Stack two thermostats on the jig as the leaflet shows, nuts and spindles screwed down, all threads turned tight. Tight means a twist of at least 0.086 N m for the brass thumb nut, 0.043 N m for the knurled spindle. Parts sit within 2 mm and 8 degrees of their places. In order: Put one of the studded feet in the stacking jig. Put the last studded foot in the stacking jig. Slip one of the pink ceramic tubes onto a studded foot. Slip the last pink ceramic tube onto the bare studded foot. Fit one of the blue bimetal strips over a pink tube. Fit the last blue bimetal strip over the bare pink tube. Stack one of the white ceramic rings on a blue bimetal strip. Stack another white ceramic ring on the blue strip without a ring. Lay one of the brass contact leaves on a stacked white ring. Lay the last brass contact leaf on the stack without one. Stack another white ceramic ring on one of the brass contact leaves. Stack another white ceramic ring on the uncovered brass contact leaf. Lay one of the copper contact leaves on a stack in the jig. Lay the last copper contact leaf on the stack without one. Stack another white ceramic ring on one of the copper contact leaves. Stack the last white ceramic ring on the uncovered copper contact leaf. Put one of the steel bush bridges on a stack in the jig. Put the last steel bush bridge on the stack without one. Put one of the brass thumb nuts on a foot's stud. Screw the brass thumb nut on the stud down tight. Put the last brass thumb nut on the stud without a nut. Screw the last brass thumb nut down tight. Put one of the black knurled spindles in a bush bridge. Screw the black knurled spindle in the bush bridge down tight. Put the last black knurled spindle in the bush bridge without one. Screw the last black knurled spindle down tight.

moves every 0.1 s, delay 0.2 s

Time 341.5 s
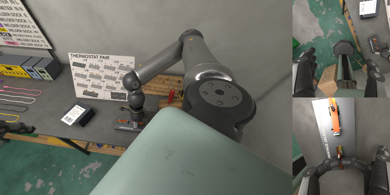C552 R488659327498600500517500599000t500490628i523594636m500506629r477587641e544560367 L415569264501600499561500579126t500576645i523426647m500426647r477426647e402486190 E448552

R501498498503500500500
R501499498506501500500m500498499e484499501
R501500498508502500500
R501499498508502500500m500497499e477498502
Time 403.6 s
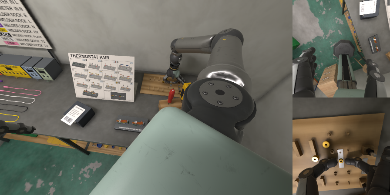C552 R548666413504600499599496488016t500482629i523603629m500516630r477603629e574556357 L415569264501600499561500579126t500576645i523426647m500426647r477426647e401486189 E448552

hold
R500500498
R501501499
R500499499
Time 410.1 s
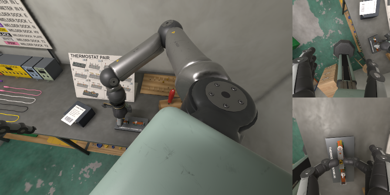C552 R467654330498600501513499599007t500486629i523578645m500511631r477578645e522553367 L415569264501600499561500579126t500576645i523426647m500426647r477426647e402486190 E448552

R499502500
R500502499499499500500
R501502499
R501501499t500503499m500493496
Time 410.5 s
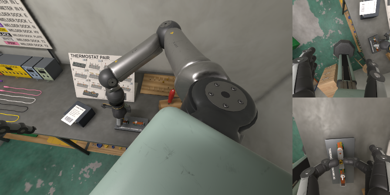C552 R466655330499600501512499599007t500486629i523578645m500511631r477578645e521553367 L415569264501600499561500579126t500576645i523426647m500426647r477426647e402486190 E448552

R501501499
R500501499
R500502499
R500504498
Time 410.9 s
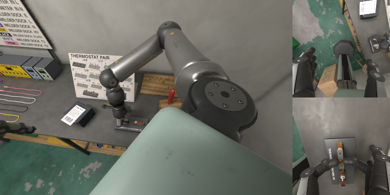C552 R466656330499600500511500599007t500486629i523578645m500511630r477578645e521554367 L415569264501600499561500579126t500576645i523426647m500426647r477426647e402486190 E448552

R500504498
R500503499
R500502499
R501501499
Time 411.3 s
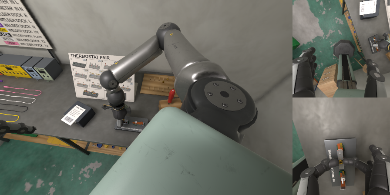C552 R466658330499600500511500599007t500486629i523578645m500511630r477578645e521555367 L415569264501600499561500579126t500576645i523426647m500426647r477426647e402486190 E448552

R501501499
R501501499
R500501499
R500499499
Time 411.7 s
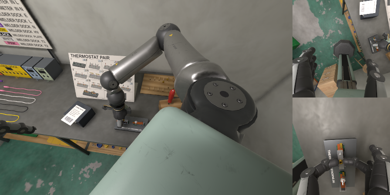C552 R466659330499600500511500599007t500486629i523578645m500511630r477578645e521555367 L415569264501600499561500579126t500576645i523426647m500426647r477426647e402486190 E448552

hold
hold
R501499499
hold
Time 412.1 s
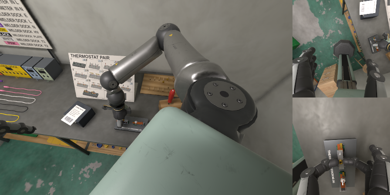C552 R466658330499600500511500599007t500486629i523578645m500511630r477578645e521555367 L415569264501600499561500579126t500576645i523426647m500426647r477426647e402486190 E448552

hold
Rt500502499m500497498
Rt500501500m500499500
Rt500499500m500501500
hold
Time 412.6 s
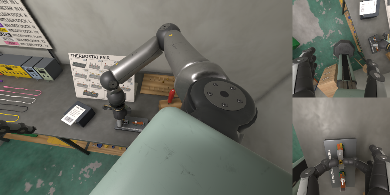C552 R466658330499600500511500599007t500486629i523578645m500511630r477578645e521555367 L415569264501600499561500579126t500576645i523426647m500426647r477426647e402486190 E448552

Rt500498500m500502500
Rt500498500m500502500
Rt500495500i500503499m500505500r500503499
Rt500496500i500513493m500505500r500512494
Ri500514492r500514492
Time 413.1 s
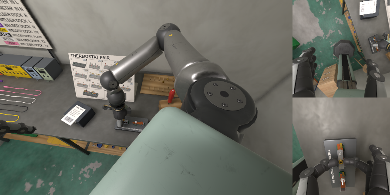C552 R466658330499600500511500599011t500484629i523578645m500513630r477578645e521555367 L415569264501600499561500579126t500576645i523426647m500426647r477426647e402486190 E448552

Ri500513491r500514492
Ri500512491r500513491
Ri500509493r500510492
hold
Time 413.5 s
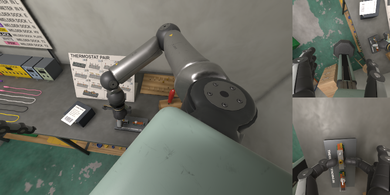C552 R466658330499600500511500599019t500481629i523593636m500517630r477594636e521555367 L415569264501600499561500579126t500576645i523426647m500426647r477426647e402486190 E448552

Ri500504497
Rr500502498
hold
Rr500505495
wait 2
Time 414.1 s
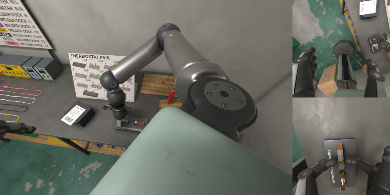C552 R466658330499600500511500599019t500480629i523603629m500517630r477598634e521555367 L415569264501600499561500579126t500576645i523426647m500426647r477426647e402486190 E448552

hold
hold
hold
R501500499
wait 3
R500496499t500501499m500499499
R500490499t500503498i500497503m500496498r500503497
R501480500501501500500t500501500i500499500m500499500r500505496
